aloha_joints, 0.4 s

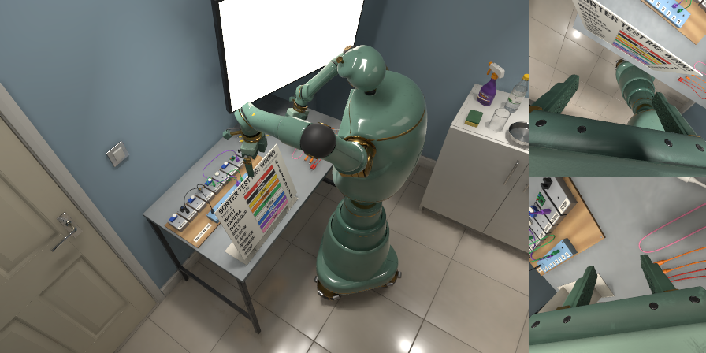R joints 58 63 -83 117 77 -58 109, 411 -220 167, 26 35 -90, -53 -73 -43, 66. L joints -9 145 20 113 164 -84 55, 379 288 499, 0 0 -100, 0 -100 0, 110. Torso joints 416. Base. Camera -24 1096 1487, 27 -58 -77, -94 -32 -10
[-0.160, 2.524, 0.345, 1.979, 2.864, -1.461, 0.959, 1.00, 1.004, 1.102, -1.441, 2.042, 1.349, -1.013, 1.900, 0.60, 0.416, 0.000, 0.000, 0.000]

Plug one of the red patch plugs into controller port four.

[-0.161, 2.524, 0.345, 1.978, 2.864, -1.461, 0.958, 1.00, 0.895, 1.173, -1.430, 2.024, 1.576, -0.806, 1.969, 0.60, 0.416, 0.000, 0.000, 0.000]
